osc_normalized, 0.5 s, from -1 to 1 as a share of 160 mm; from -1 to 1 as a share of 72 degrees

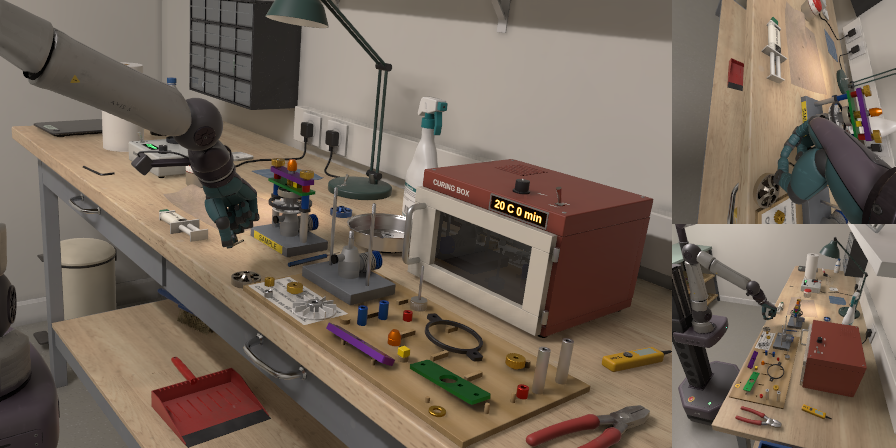R 474 69 41, 13 -31 -94, 62 77 -17, 0, tips 18 38 106, 19 51 108, 6 45 62, -10 43 55, -22 41 51. Base. Camera -73 -907 456, 58 75 -31, 80 -59 7

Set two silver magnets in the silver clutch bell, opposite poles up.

[-0.009, 0.316, -0.036, 0.187, 0.214, 0.345, 1.00, 0.000, 0.000, 0.000, 0.000, 0.000, 0.000, 0.000, 0.000, 0.000, 0.000, 0.000, 0.000, 0.000, 0.000, 0.000, 0.000, 0.000, 0.000]
